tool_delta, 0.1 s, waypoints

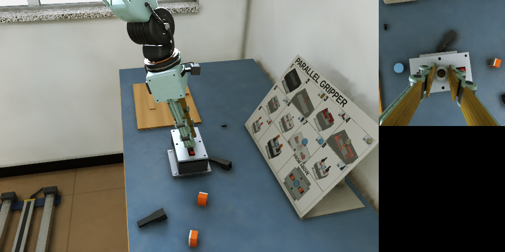R 4 604 752, 27 96 -2, -6 0 -100, 30. Camera 710, 1 60 80, 100 -1 0

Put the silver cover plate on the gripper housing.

R500500502500501499470
